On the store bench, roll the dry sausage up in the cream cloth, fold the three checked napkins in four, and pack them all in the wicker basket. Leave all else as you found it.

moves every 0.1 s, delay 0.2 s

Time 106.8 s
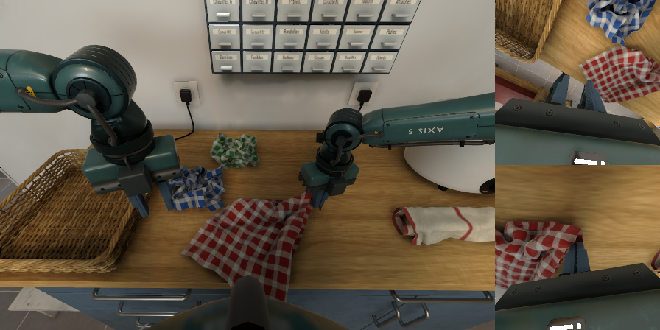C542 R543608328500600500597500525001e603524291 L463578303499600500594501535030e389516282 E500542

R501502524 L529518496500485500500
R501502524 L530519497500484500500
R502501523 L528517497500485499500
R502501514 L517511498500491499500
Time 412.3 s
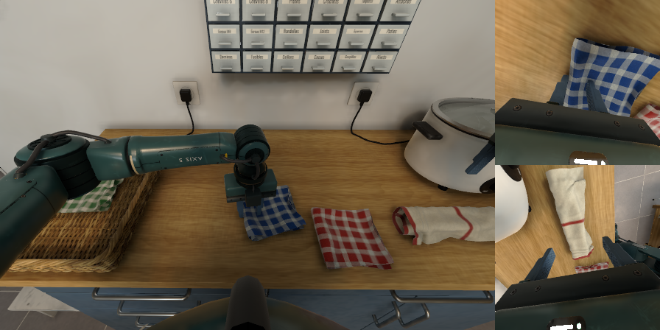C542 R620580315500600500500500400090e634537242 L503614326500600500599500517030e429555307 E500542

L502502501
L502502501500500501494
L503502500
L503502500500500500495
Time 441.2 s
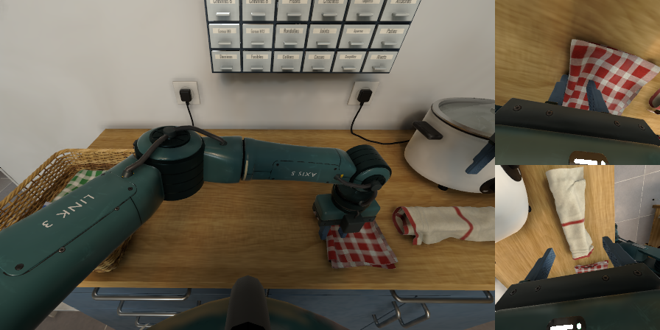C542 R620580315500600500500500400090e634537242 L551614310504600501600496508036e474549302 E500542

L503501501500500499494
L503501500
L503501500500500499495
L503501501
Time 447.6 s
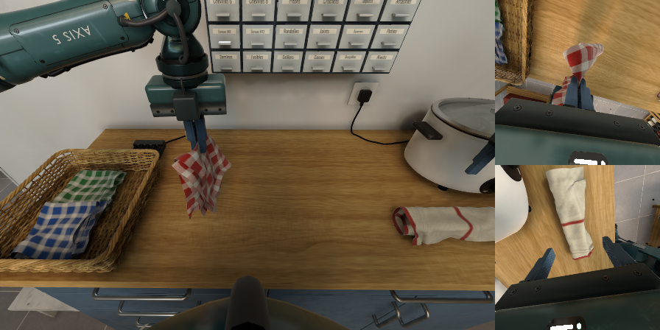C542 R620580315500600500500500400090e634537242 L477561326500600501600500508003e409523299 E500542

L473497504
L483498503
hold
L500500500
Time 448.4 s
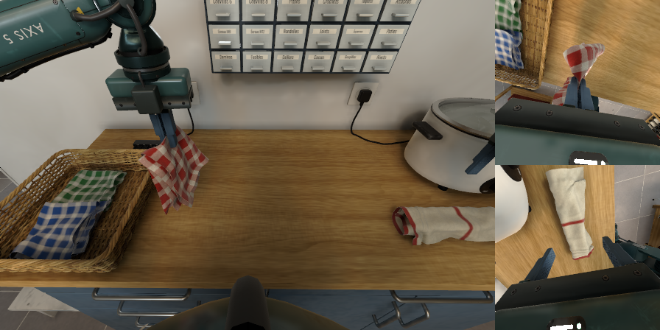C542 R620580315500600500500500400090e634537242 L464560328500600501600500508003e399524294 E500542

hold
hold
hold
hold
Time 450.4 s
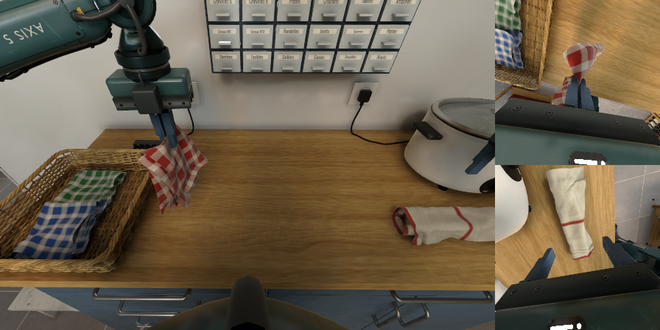C542 R620580315500600500500500400090e634537242 L464560328500600501600500508003e399524294 E500542

L478497507500487500500
L473497508500485500500e486497488
L474497508500486500500e487493487
L475497509500486500500e488491487
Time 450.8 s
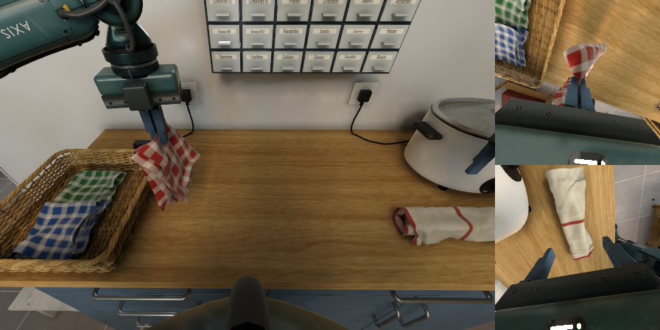C542 R620580315500600500500500400090e634537242 L457559330500600501597500523003e395523290 E500542

L475497509500485500500e489495489
L475498508500486500500e490498490
L475499508500486500500
L476498508500485500500
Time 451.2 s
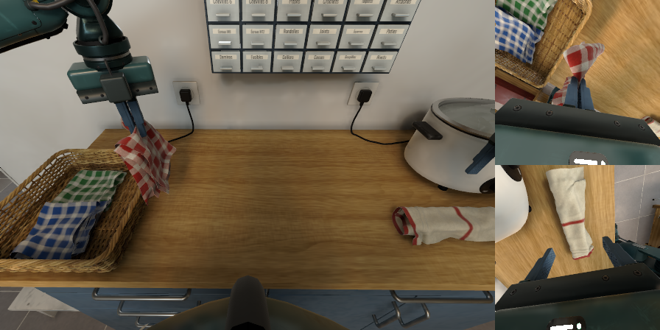C542 R619580315500600500500500400090e634537242 L447558334500600500591500541003e391522286 E500542

L477499508500484500500
L477500508500484500500
L477501507500484500500
L477501507500484500500
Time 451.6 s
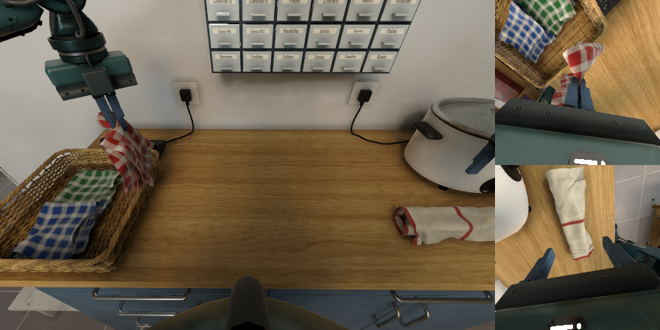C542 R620580315500600500500500400090e634537242 L435557338500600500578500563003e387522282 E500542

L478501507500484500500
L477501507500484501500
L477501508500484501500
L478500508501484500500
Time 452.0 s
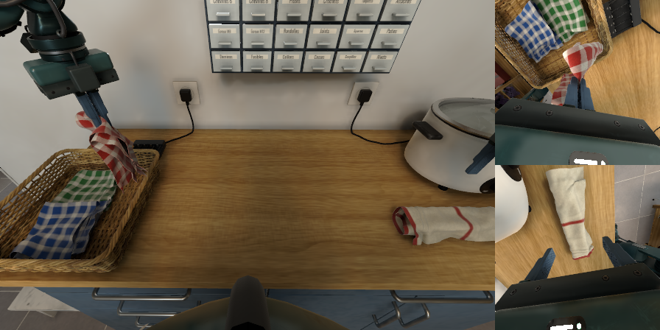C542 R619580315500600500500500400090e634537242 L425558341499600500560500580003e384523280 E500542

L478500507501484500500
L477501507500484500500
L479503507500484500500
L480505506500484500500
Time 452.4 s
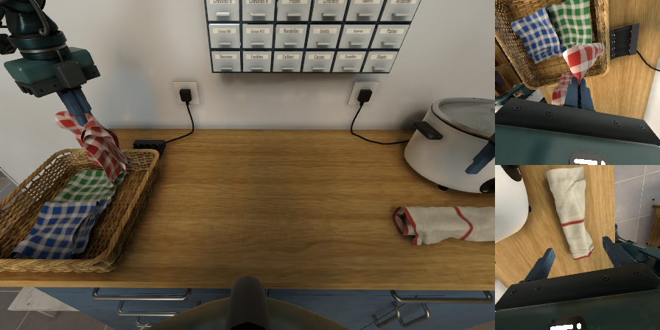C542 R620580315500600500500500400090e634537242 L417558344499600500542500591003e383524279 E500542

L482506505500485500500
L482507505500485500500
L483508504500485500500
L483508504500485500500
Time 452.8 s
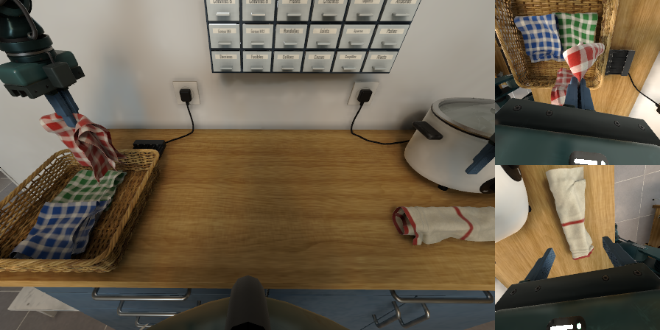C542 R620580315500600500500500400090e634537242 L407561347500600500516500599003e382525278 E500542

L483508504501485500500
L483507504501485500500
L483507504500485500500e499499498
L485509504500485500500
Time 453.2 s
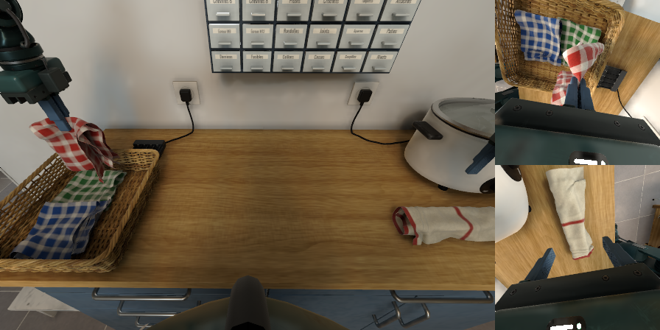C542 R620580315500600500500500400090e634537242 L400564348500600500496500600003e381527277 E500542

L487509503500486500500
L488511502500490500500
L491511501500494500500
L494512500500496501500
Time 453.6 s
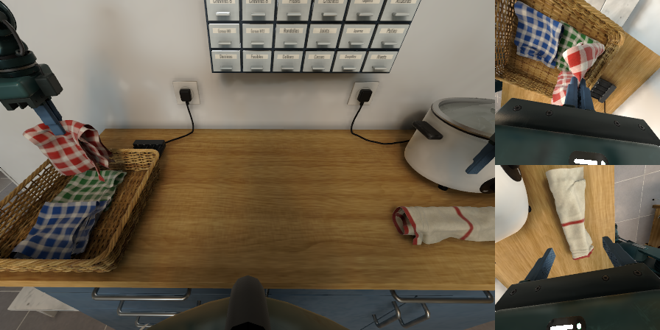C542 R620580315500600500500500400090e634537242 L394568350500600500475500597003e381527276 E500542

L495512500500497500500
L497507500500498500500
L499502500
hold
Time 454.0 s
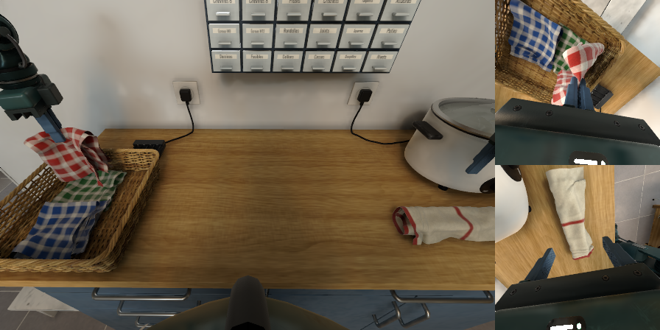C542 R620580315500600500500500400090e634537242 L391573350500600500469500595003e380529276 E500542

hold
hold
L499506500500498500500
L497511499500497500500
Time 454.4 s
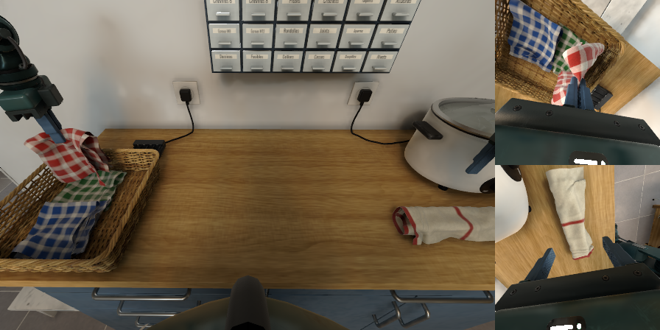C542 R619580315500600500500500400090e634537242 L391573350499600500469500595003e380529275 E500542

L497514498501498500500
L498513498503499501500
L499513497504499501500
L500512495503500501500
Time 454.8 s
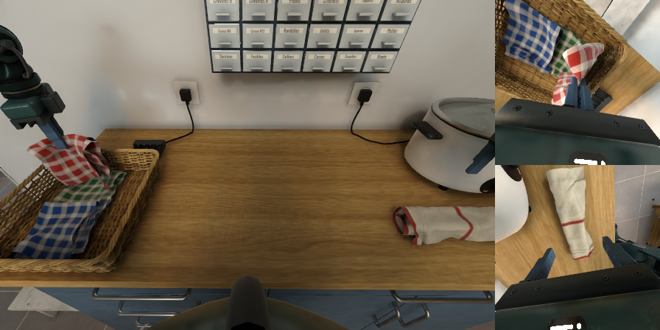C542 R620580315500600500500500400090e634537242 L390578349499600501466499594003e379531274 E500542

L500512493503501501500
L501511492504502501500
L501510491504502501500
L500510491503502501500
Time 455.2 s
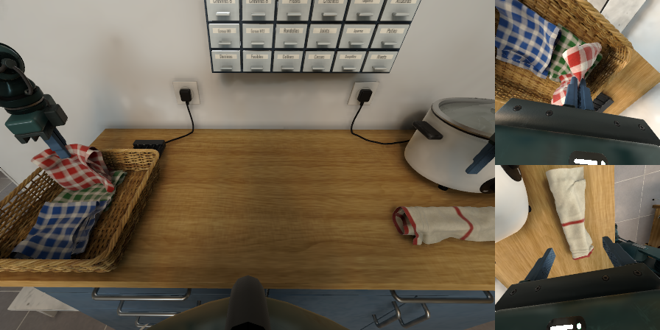C542 R619580315500600500500500400090e634537242 L390583347497600506467493594003e376533270 E500542

L500510490503502501500
L500509490503502501500
L500508490503503500500
L501508489502503500500
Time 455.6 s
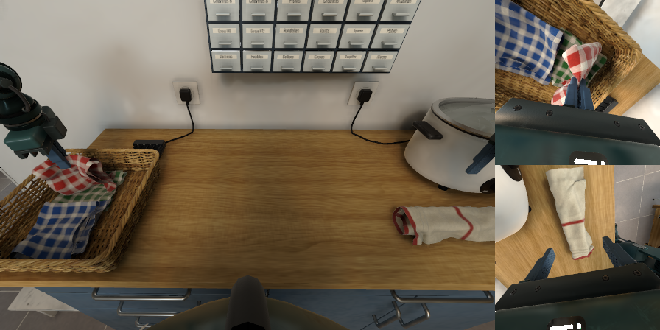C542 R620580315500600500500500400090e634537242 L390587343496599512470487595003e372535264 E500542

L501508489501503500500
L501508489501503500500
L500507489502503500500
L500507489502502501500
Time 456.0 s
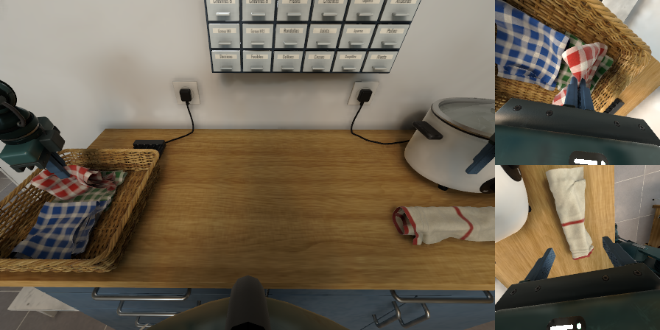C542 R619580315500600500500500400090e634537242 L390591338496599515475484596003e369537257 E500542

L500507489502502501500
L500507489501503500500
L500507488501503500500
L501507488500503500500
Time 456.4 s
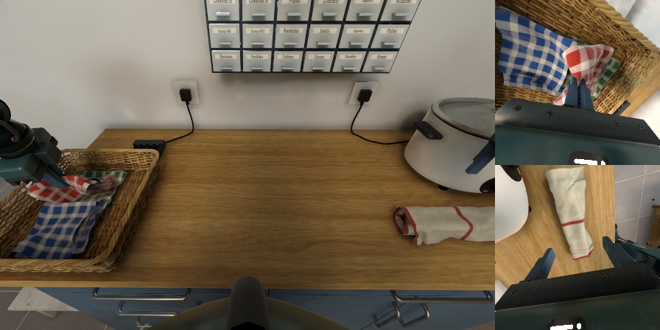C542 R619580315500600500500500400090e634537242 L390594333496598518480482596003e367539251 E500542

L501507488499503500500
L500507488499503500500
L500507488500502500500
L500507488500502499500
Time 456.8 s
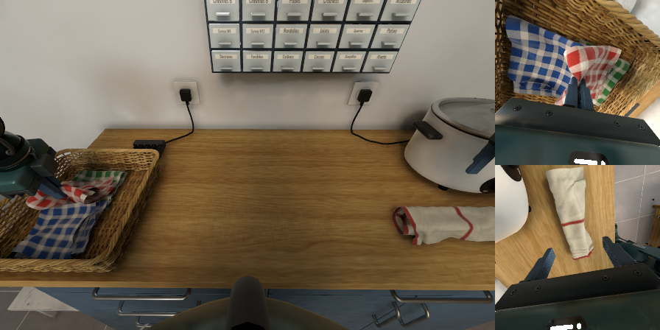C542 R619580315500600500500500400090e634537242 L390597327496598518484482597003e366540246 E500542

L500507488499503499500
L500506488499503500500
L500506488498502500500
L500507488497502500500
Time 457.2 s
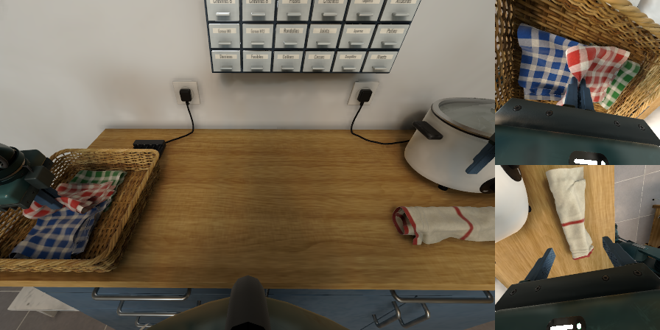C542 R620580315500600500500500400090e634537242 L390600322498599517488483598003e366540241 E500542

L500507489497502500500
L500506489497501500500
L500506489497501499500
L500505490497501499500
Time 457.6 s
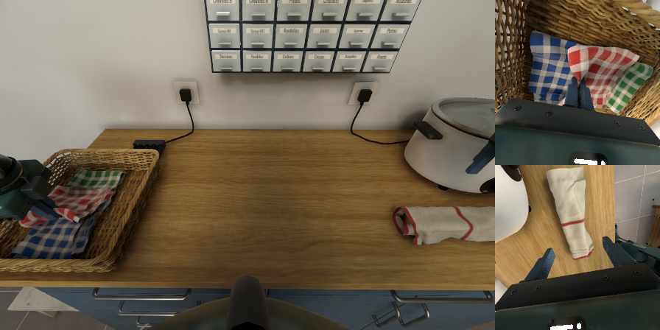C542 R620580315500600500500500400090e634537242 L390603318498599513490486599003e365541239 E500542

L500503494
hold
hold
L500500500
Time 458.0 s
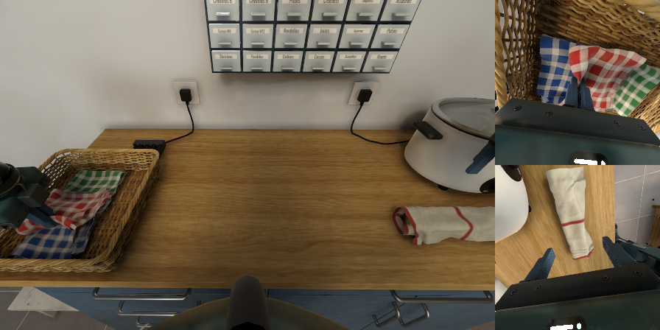C542 R619580315500600500500500400090e634537242 L390605314499599510491490599003e365541238 E500542

L500500500500501500510
L500500499500501500505
L500501498499500500505
L500501498499500500500
L500501498499501500511
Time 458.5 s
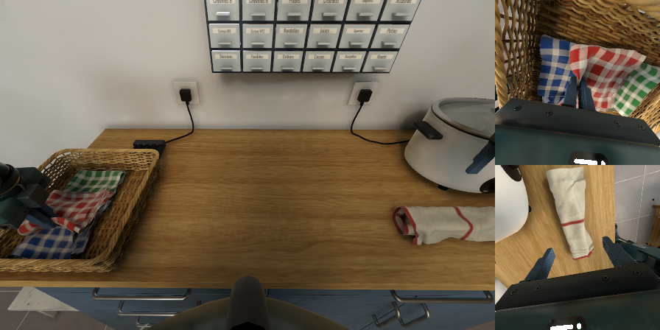C542 R620580315500600500500500400090e634537242 L390605314499600510492490599005e365541237 E500542

L500500497499501500500
L500500497499500500505
L500500497499500500500
L500501497498501500500
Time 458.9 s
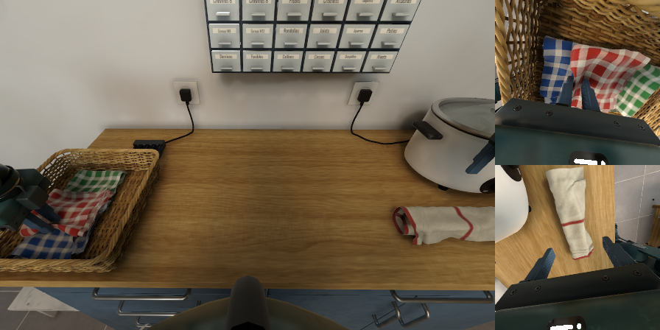C542 R620580315500600500500500400090e634537242 L390605313499600508493492599021e365541237 E500542

L500501496498501500500
L501501494498501500500
L501500493498501500500
L500500493498500500500
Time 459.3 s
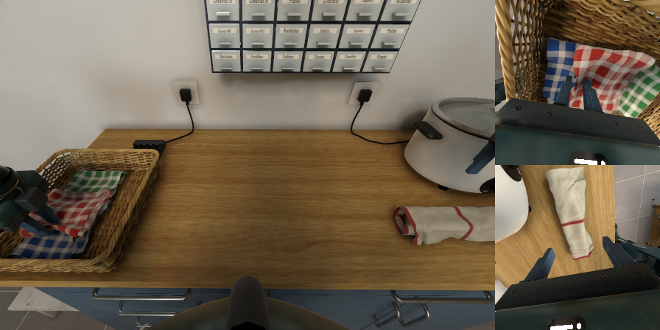C542 R620580315500600500500500400090e634537242 L390605311499600506494494600021e365541237 E500542

L500501493498500500500
L500501493497501500500
L500499493
L501497494498500499500
